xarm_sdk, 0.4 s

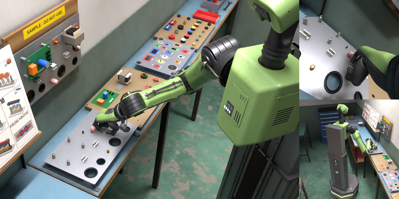R 362 -380 14, -5 -8 -100, 67 -74 3, 0, tips 17 37 102, 18 60 108, 6 45 63, -10 43 56. Base. Camera 698 561 1011, -37 -68 -63, -90 42 8
arm.set_servo_cartesian([361.7, -380.4, 14.2, 178.3, 5.1, 42.2])
arm.set_gripper_position(2)
arm.move_thumb(17.5, 37.2, 102.3)
arm.move_index(18.4, 59.9, 107.9)
arm.move_middle(6.4, 44.8, 63.0)
arm.move_ring(-10.0, 43.5, 55.9)
base.move(0.0, 0.0, 0.0)

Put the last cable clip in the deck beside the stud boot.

arm.set_servo_cartesian([361.4, -383.8, 8.6, 179.1, 5.8, 42.1])
arm.move_thumb(21.2, 58.5, 90.7)
arm.move_index(24.2, 32.6, 88.4)
arm.move_middle(6.4, 44.9, 63.0)
arm.move_ring(-10.0, 43.6, 55.9)
base.move(0.1, 0.0, 0.0)
